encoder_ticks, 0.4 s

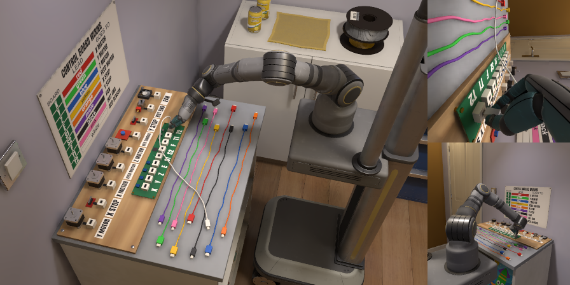R joints -41 57 -52 102 -58 -71 6, 582 123 907, 66 10 -75, 0 99 13, 1, tips 13 31 104, 13 50 106, 6 37 53. Torso joints 572. Base. Camera 173 1101 1960, 17 -65 -74, -97 -26 0
1576,2693,1455,3214,1385,1239,2121,1,13,31,104,13,50,106,6,37,53,572,0,0,2048

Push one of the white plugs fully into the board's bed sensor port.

1590,2712,1464,3195,1381,1231,2116,0,19,51,95,18,26,95,6,38,54,571,0,0,2048
